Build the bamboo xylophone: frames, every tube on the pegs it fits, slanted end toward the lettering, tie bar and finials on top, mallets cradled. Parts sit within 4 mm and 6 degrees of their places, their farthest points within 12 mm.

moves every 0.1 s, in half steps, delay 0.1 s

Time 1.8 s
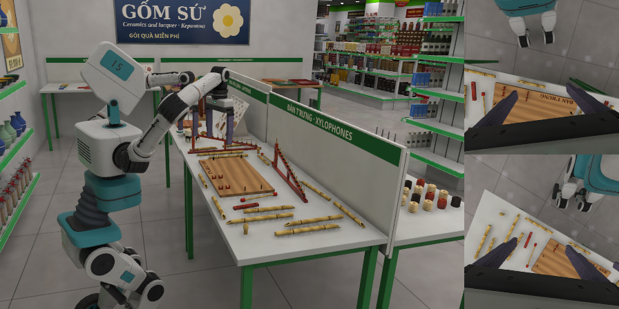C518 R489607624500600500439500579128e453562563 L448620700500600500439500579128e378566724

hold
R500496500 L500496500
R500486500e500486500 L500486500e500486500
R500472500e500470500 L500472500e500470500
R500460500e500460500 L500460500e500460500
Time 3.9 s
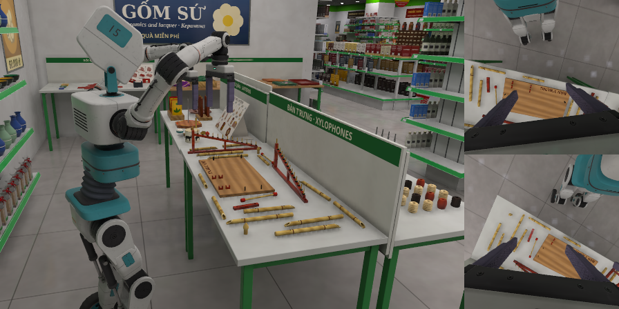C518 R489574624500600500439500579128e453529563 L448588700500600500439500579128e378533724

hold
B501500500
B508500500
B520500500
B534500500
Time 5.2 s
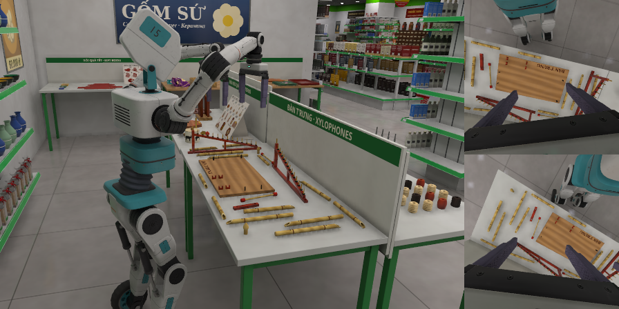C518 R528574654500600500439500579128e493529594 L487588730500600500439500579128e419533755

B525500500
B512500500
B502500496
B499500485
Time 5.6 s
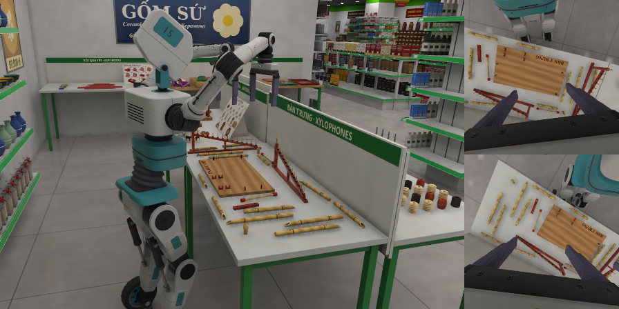C518 R536574660500600500439500579128e498529598 L495588736500600500439500579128e425533759

B499500471
L503500498 B500500459
R503502498 B501500448
R500500496 B501500439
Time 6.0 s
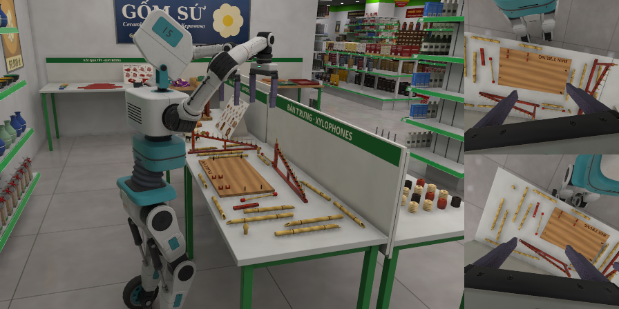C518 R534574647500600500447500585128e490529588 L501587727500600500447500585128e435533756

B500500432
L501500497 B500500427
B500500425
B500500427
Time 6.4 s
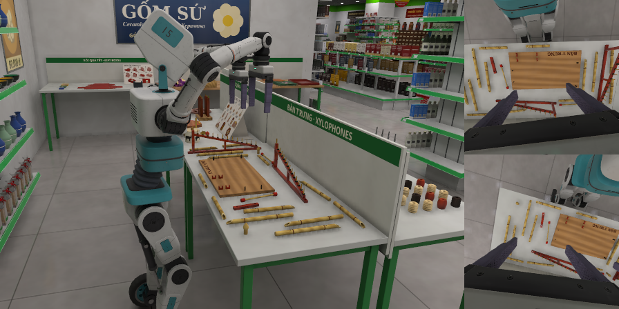C518 R527574621500600500466500594128e470529571 L511587706500600500466500594128e454533748

B500500431
B500500436
B500500444
L499500503 B500500455
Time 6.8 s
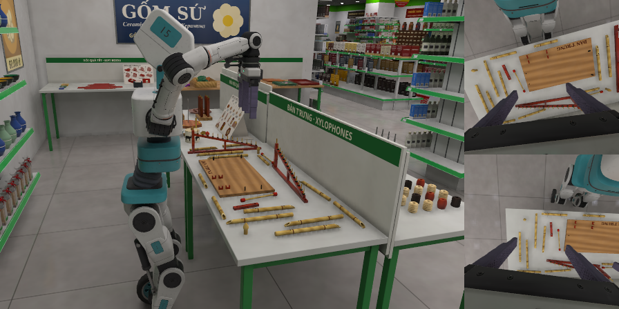C518 R515574597500600500486500599128e450529561 L517587683500600500487500599128e469533737

R501500502 B500500467
B500500480
R502500503 B500500492
L501500502
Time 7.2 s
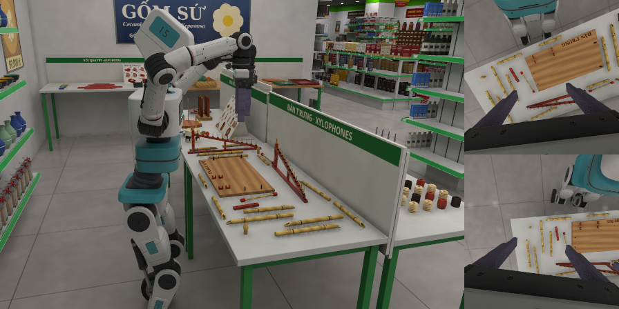C518 R508574588500600500495500600128e443529559 L518587674500600500495500600128e474533733

hold
hold
hold
R502500492500504500500 L501506513500500500460
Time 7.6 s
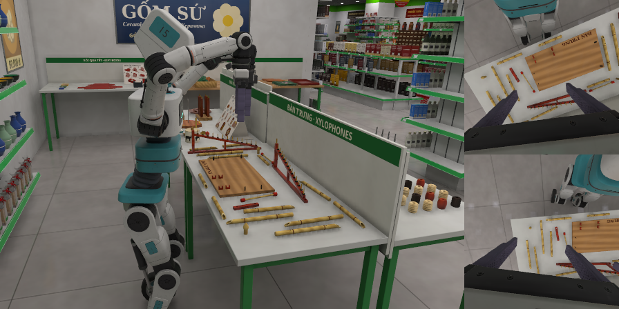C518 R509574588500600500495500600128e443529559 L518587674500600500495500600128e474533734

R507500484500510500500 L502514531500498500460
R512500472500518500500 L501524557500498500460
R516500460500524500500 L501534581500498500500
R519500454500528500500 L502542598500496500460e482514587
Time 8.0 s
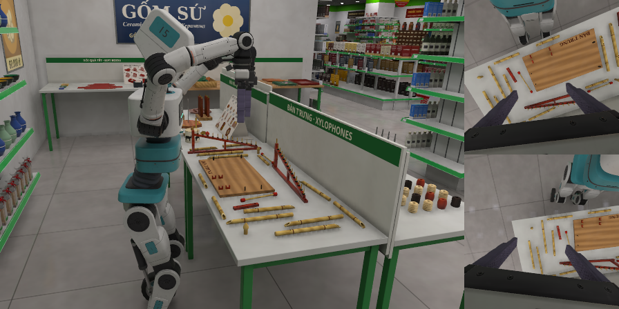C518 R511574584500600500505500600128e444529558 L519591683500600500494500600116e473535745

R521500453500530500500 L504546609500496500460e476518590
R520500451500530500500 L503546612501496502460e475524589
R518500452498530501500 L501548613501496502474e472530583
R519500454497530499500 L503548612500496500500e469534578
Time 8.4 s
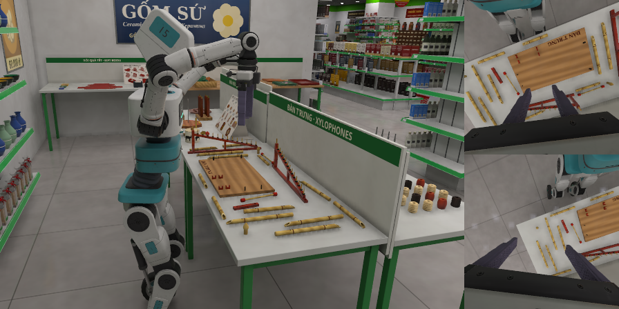C518 R515574573500600501527499596128e446530558 L519601707500600500491500600040e468540765

R517500458499526498500 L503546612500494500500e469536574
R513500467500520500500 L503546612e468538568
R508500479500514500500 L503548612503496501500e465538560
R506500490 L503548612503496501500e465542555
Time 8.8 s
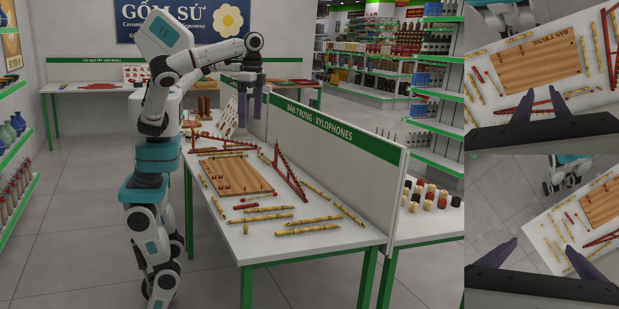C518 R518574565499600501544500590128e448531558 L520612732500600499488501599040e460549780

L503546612502496499500e465542551
L503548612502494499500e464540545
L503548612
L503548612500496500500e473552537
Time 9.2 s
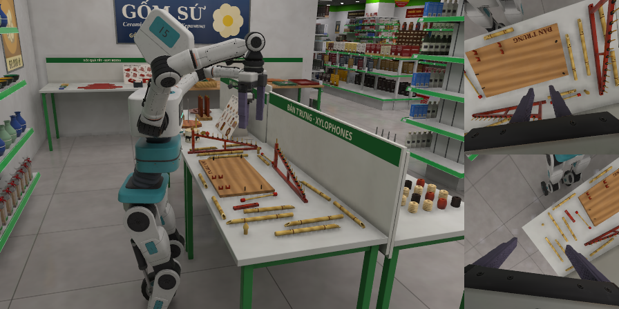C518 R519574564500600500546500589128e448531558 L521623757500600500484500599040e452558791

L503546612500496500500
L503548612503496501500
L503546612503496501500
L502546610502494499500
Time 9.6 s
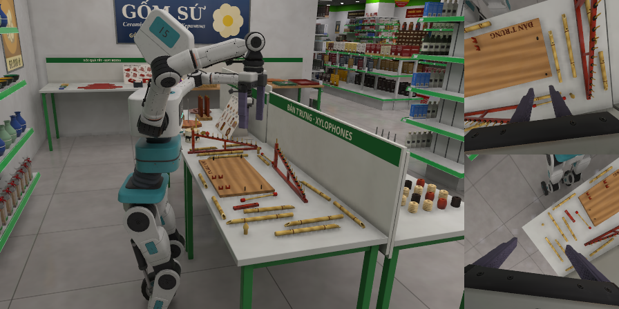C518 R519574564500600500545500589128e448531558 L521633781499600499482500598040e448568797

L503548612
L503548612502496499500
L505548611502496499500
L505546611502496499500
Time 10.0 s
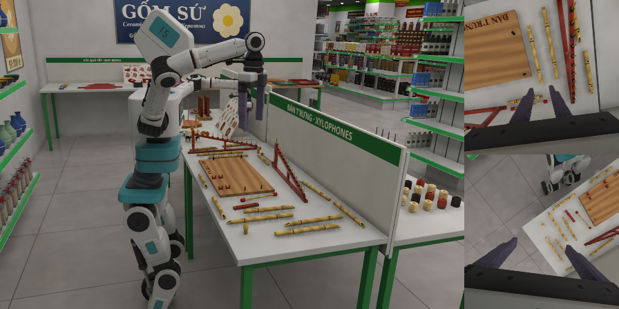C518 R519574564500600500545500589128e448531558 L522644806500600499478501598040e448574798

L505548608502496499500
L506550596502496499500
L506550582502496499500
L505542553
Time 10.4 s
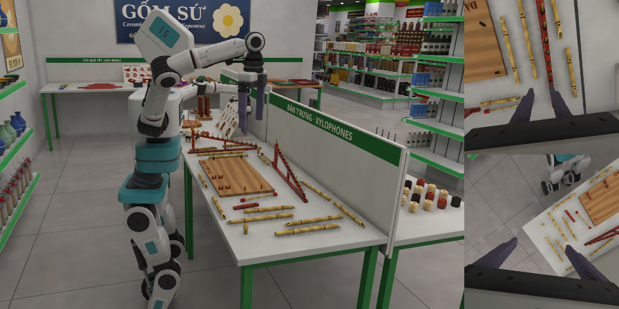C518 R519574564500600500545500589128e448531558 L522655829499600499475501597040e458581794

L504532523
L506516506
hold
hold
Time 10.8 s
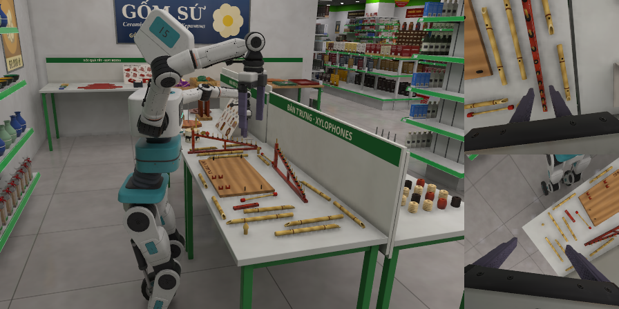C518 R519574564500600500545500589128e448531558 L523660834500600500475500597040e461584792

hold
L502516499
L503532498502498499500
L503544498
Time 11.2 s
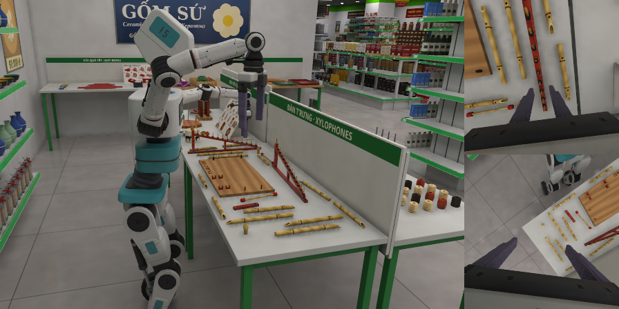C518 R519574564500600500545500589128e448531558 L523663834500600500474500597040e461585792

L502552499
L502556499
L502554499
L502544499
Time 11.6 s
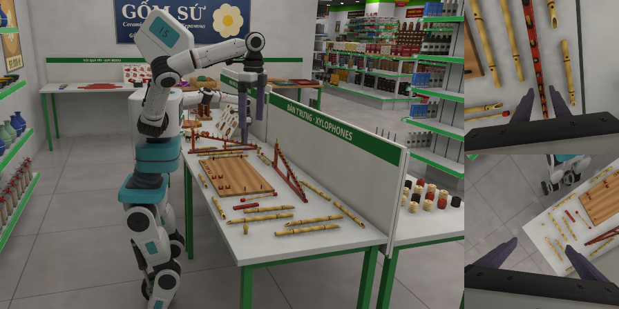C518 R519574564500600500545500589128e448531558 L523674833500600500474500597040e464592790

L500530500
L500514500
L500504500
hold
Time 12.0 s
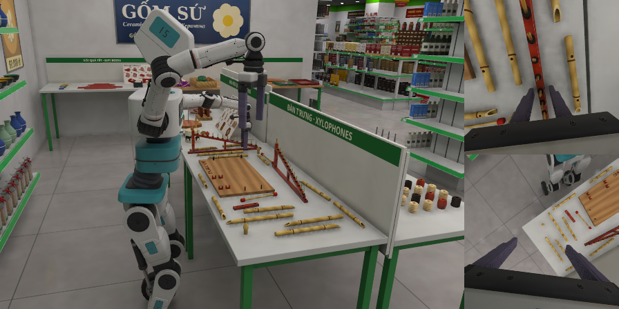C518 R519574564500600500545500589128e448531558 L523680833500600500474500597040e465594789

L500500500500500500460
hold
hold
hold
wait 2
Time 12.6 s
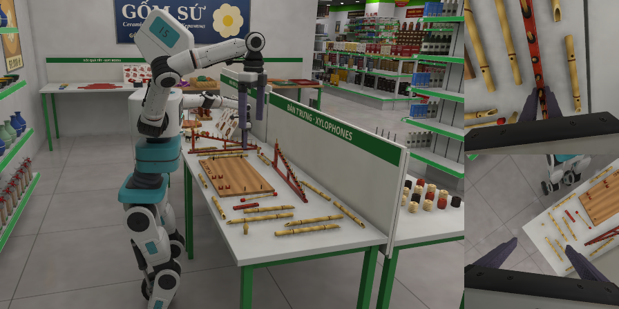C518 R519574564500600500545500589128e448531558 L524680833500600500474500597013e465594789

hold
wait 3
L500484500
L498466497500498500500e489470513
L491452480498490501500e467448526
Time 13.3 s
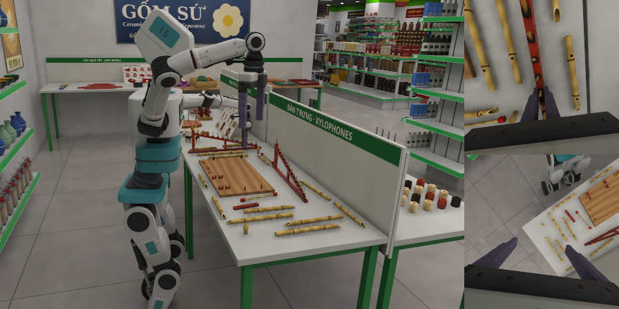C518 R519574564500600500545500589128e448531558 L524676833501600501473500596013e463591790

L483446463499480503500
L478452450499474503500
L476464442498472501500
L475478441497470502500
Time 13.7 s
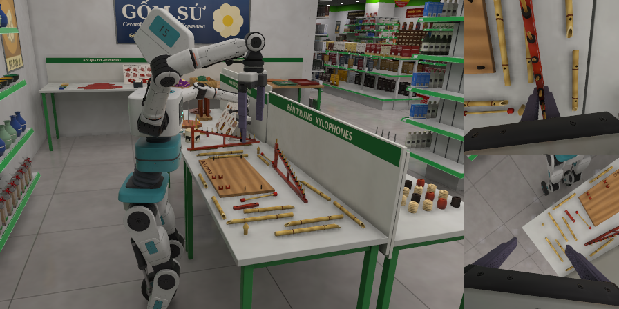C518 R519574564500600500545500589128e448530558 L519666823501600502456499590013e450581798

L475484441497470502500e459500517
L475486441498470504500
L476488440498470501500
L476490440498468501500
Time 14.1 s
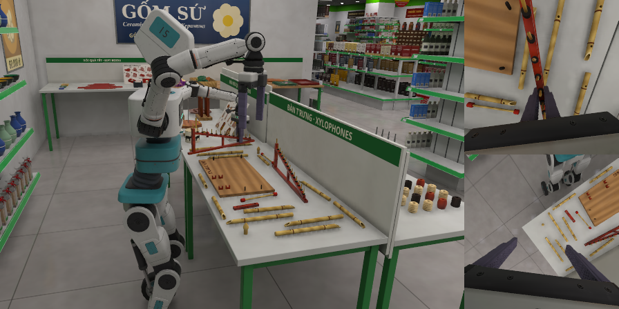C518 R519574564500600500545500589128e448531558 L514663811501600501436500577013e440581802

L475494441497468502500
L475496441497470502500
L475496441497470502500
L475496441497470502500
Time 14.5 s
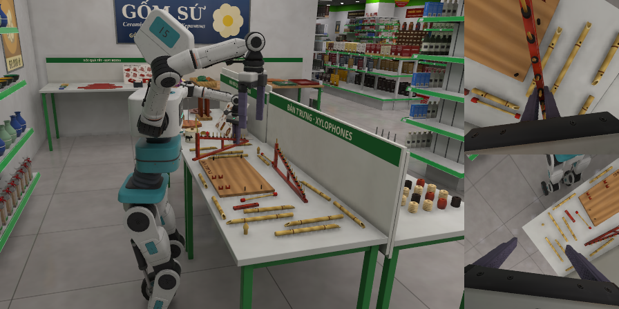C518 R519574564500600500545500589128e448531558 L509662798501600501419500559013e434582803

L476496442497470502500
L476496442499468503500
L476496440498468501500
L476496440497470502500
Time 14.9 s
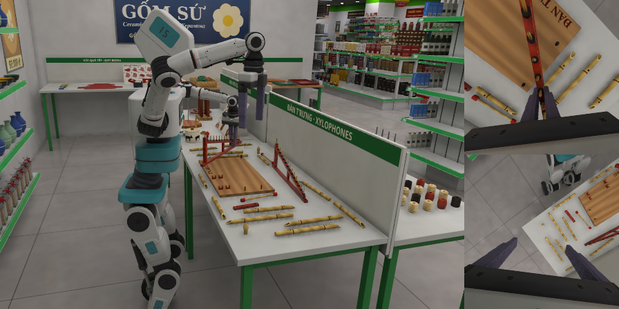C518 R519574564500600500545500589128e448531558 L503662785501600502407500538013e431583804

L475496441497470502500
L476496442497470502500
L476496442498470501500e502496499
L476496442497470499500e503494498
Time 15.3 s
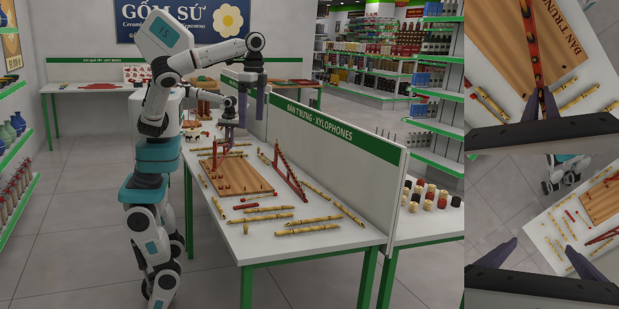C518 R519574564500600500545500589128e448531558 L498661772500600502401499515013e431583804

L477496441497470499500e503490498
L476496440496468500500e506492499
L475496441497468502500e511494498
L476500442497470502500e517498497
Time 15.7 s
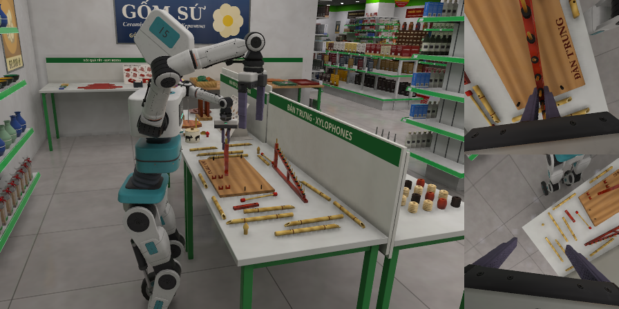C518 R519574564500600500545500589128e448531558 L493660760500600501400500491013e433581803

L477502441498470501500e518496499
L476510442497470499500e520496495
L477518444497472499500e524496493
L485524458497480499500
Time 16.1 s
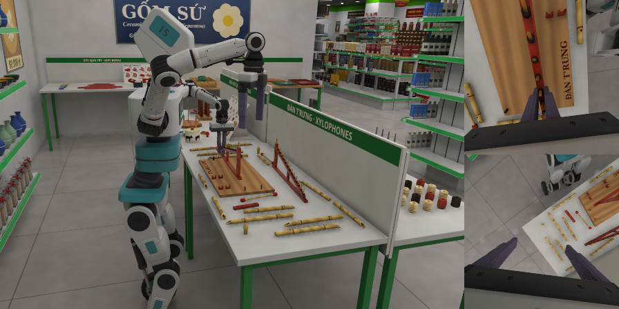C518 R519574564500600500545500589128e448531558 L487663747500600501405500468013e439580802

L493526476497488499500
L495518491
L498506497
hold
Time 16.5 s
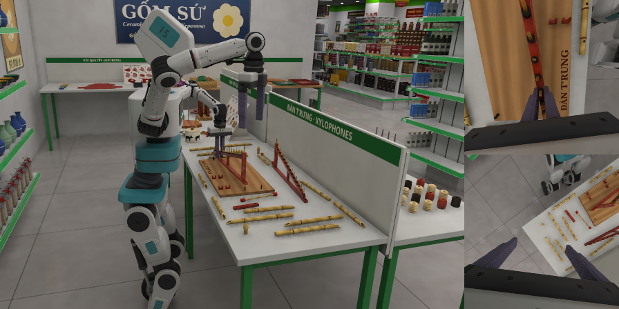C518 R519574564500600500545500589128e448531558 L486667744500600501407500463013e442580801

hold
L502504499497500499500
L503510498
L503514498496500498500
L503518498
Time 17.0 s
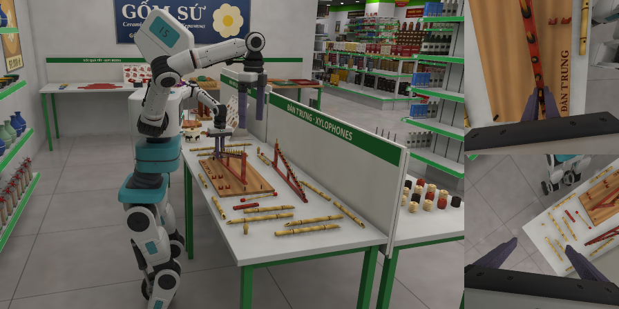C518 R519574564500600500545500589128e448531558 L486668744500600500407500463013e442581801

L500520500
L500518500
L502510499
L500506500
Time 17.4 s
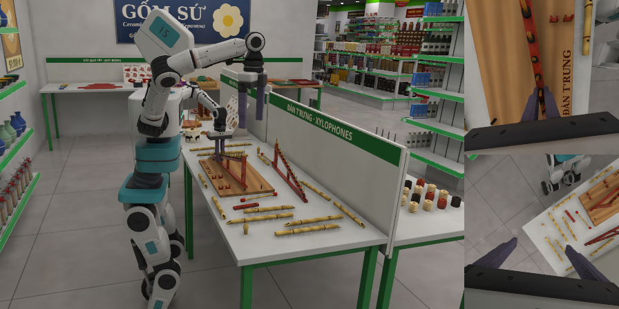C518 R519574564500600500545500589128e448531558 L487672744501600499407500463014e442582801

hold
hold
L500508500
L500518500
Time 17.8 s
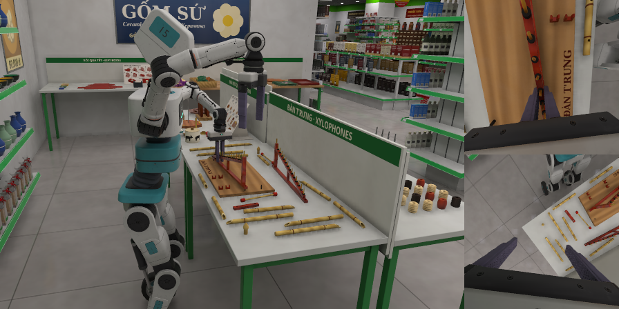C518 R519574564500600500545500589128e448531558 L487673744501600499407500463013e442583801

L500522500
L500528500e508512498
L500536500e511516496
L500536500e513514495
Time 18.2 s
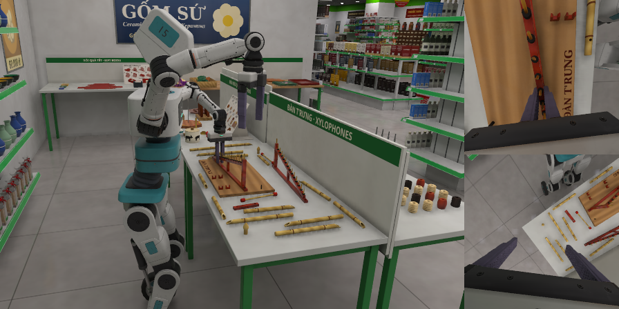C518 R518574564500600500545500589128e448530558 L487675744501600498407500463014e443584801

L500530500
hold
hold
L500514500
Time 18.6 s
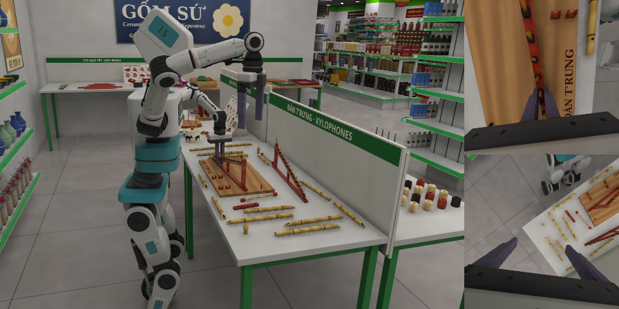C518 R518574564500600500545500589128e448531558 L487676744501600499407501463014e443584801

R504500502 L500504500501500502511
L500502500
hold
hold
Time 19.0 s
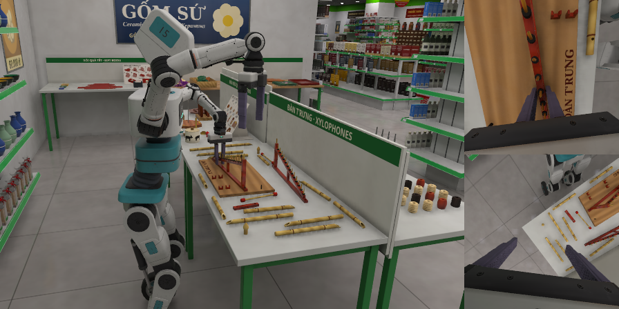C518 R518574564500600500545500589128e448531558 L487676744500600499407500463025e443584801

hold
hold
L500484500
L500468500
L500454500
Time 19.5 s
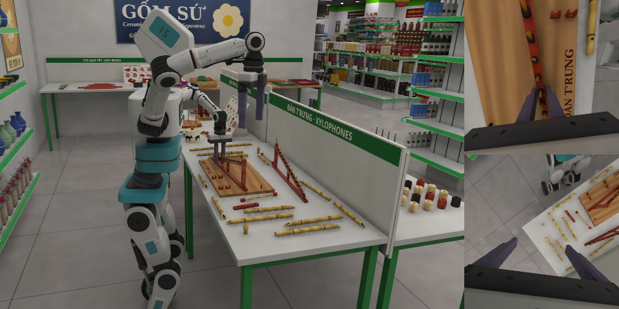C518 R519574564500600500545500589128e448531558 L487674744500600500407500463025e442584801

L500444500
L500426500
L500412500
L500394500
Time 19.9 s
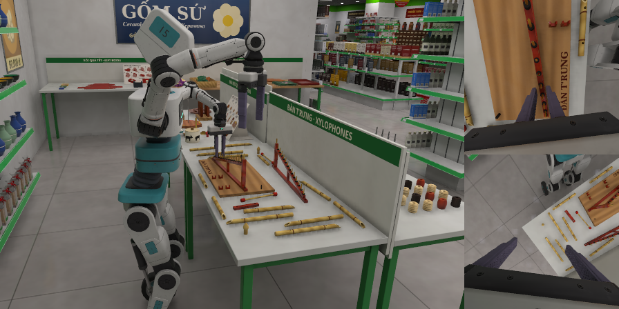C518 R519574564500600500545500589128e448531558 L487660744501600499407500463025e439581802

L500382500e493468500
L500384500e500462496
L500396500
L500424500
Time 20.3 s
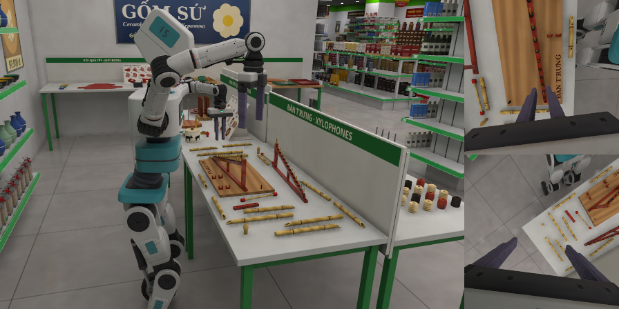C518 R518574564500600500545500589128e448531558 L487635744501600499407501463025e438574801

L500454500
L500478500
hold
hold
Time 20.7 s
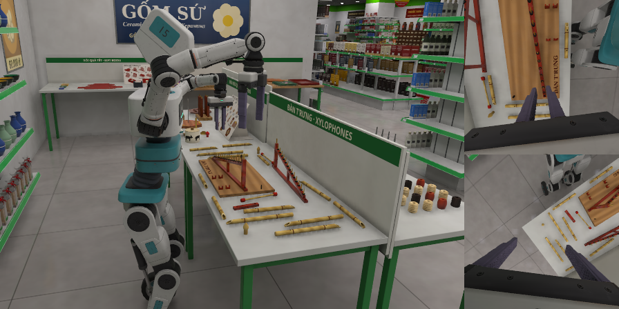C518 R518574564500600500545500589128e448531558 L486626744500600500407500463025e439572801

hold
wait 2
B500500503
B500500509
B500500515
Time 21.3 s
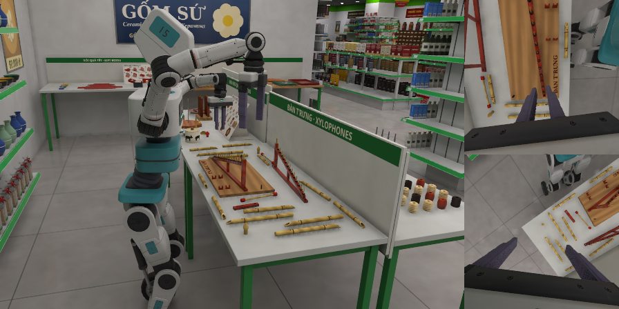C518 R520574565500600500544500590128e449531559 L486626745500600500407500462025e437572801

B500500520
R501500502 B500500526
B500500532
R501500502 B500500538
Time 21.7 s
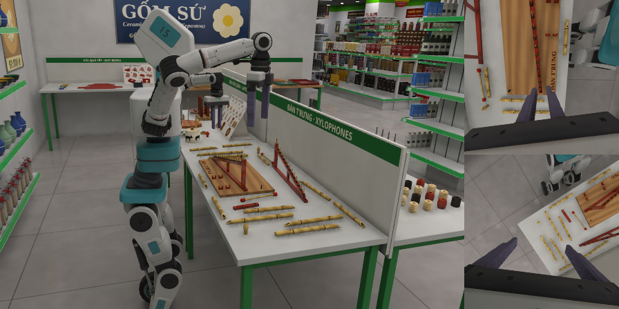C518 R527574574500600500537500593128e457531562 L479626750500600500411500455025e427572803

B500500543
B500500548
L498500501 B500500553
R501500502 B500500557
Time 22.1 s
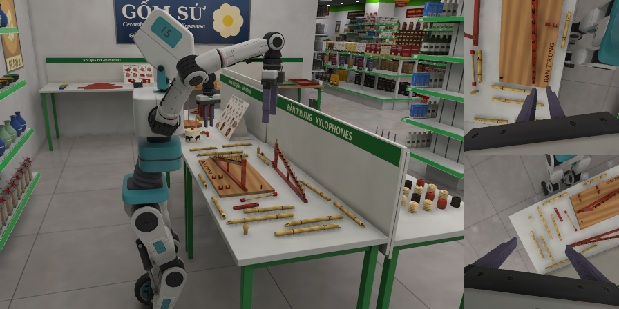C518 R539574593500600500523500597128e472531571 L466626760500600500418500442025e407572804

B500500562
B500500566
B500500569
B500500572
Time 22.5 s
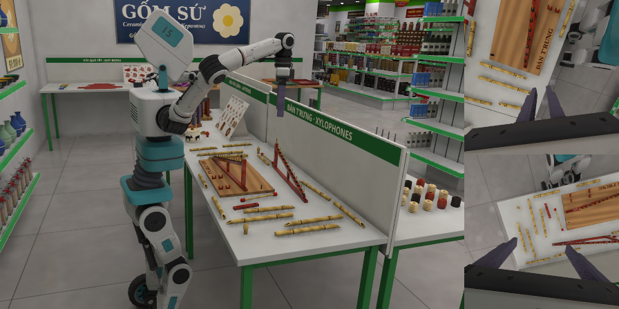C518 R552574620500600500504500600128e490531585 L446626770500600500431500427025e379572801

B500500576
B500500578
L498500501 B500500580
B500500582
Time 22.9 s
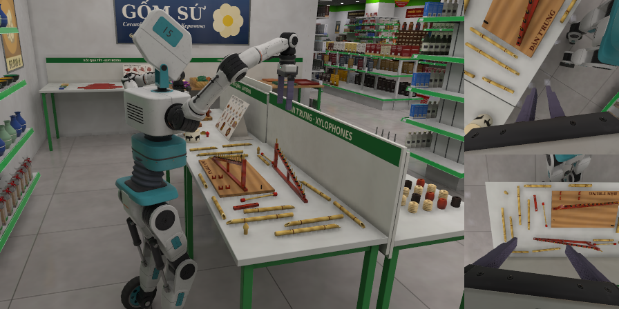C518 R558574656499600500480500598128e507531607 L421626776501600500450500413025e348572790

B500500583
B500500584
B500500584
B500500584
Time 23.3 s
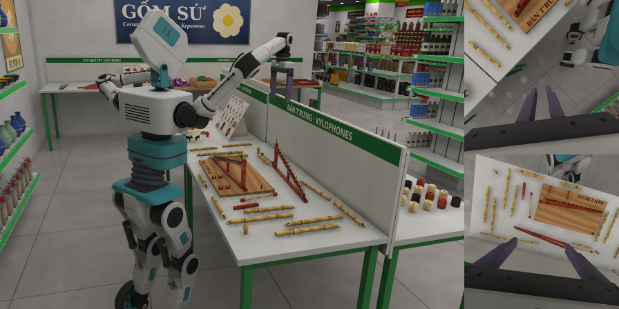C518 R556574694500600500455500590128e519531634 L392626775501600500474500403025e318572770

B500500584
B500500583
B500500582
B500500580
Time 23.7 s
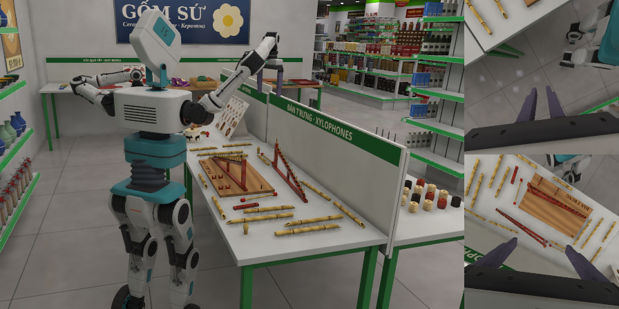C518 R544574731500600500434500575128e523531663 L365626768501600500500500400025e295572744

B500500578
B500500575
B500500573
B500500569
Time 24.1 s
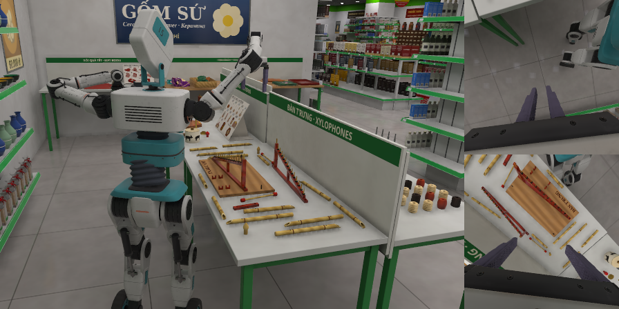C518 R526574761500600500419500558128e521531690 L343626755501600500523500403025e280572716

B500500565
B500500561
L501500502 B500500558
B500500553
